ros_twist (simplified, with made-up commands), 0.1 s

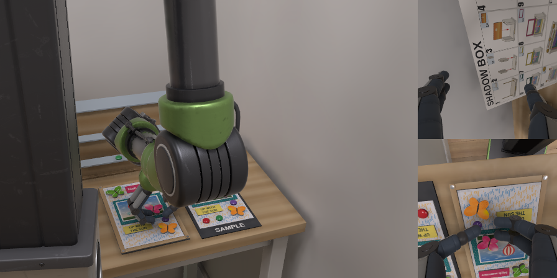R 295 -216 7, -1 4 -100, -24 97 5, 19, tips 0 -18 130, 12 18 130, -12 17 130. L 553 394 285, 67 23 -71, -74 9 -66, 126, tips 0 75 145, 12 -74 147, -12 -74 147. Camera -584 -170 740, 85 -14 -51, -13 -99 5

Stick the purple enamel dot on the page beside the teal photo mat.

right_twist: {linear: {x: 0.169, y: 0.073, z: 0.061}, angular: {x: -0.03, y: -0.04, z: 0.00}}
right_gripper: {position: 0.021}
right_thumb: {thumb_x: 0.000, thumb_y: 0.000, thumb_z: 0.000}
right_index: {index_x: 0.000, index_y: 0.000, index_z: 0.000}
right_middle: {middle_x: 0.000, middle_y: 0.000, middle_z: 0.000}
left_twist: {linear: {x: 0.001, y: -0.001, z: 0.000}, angular: {x: 0.00, y: 0.00, z: 0.00}}
left_gripper: {position: 0.126}
left_thumb: {thumb_x: 0.000, thumb_y: 0.000, thumb_z: 0.000}
left_index: {index_x: 0.000, index_y: 0.000, index_z: 0.000}
left_middle: {middle_x: 0.000, middle_y: 0.000, middle_z: 0.000}
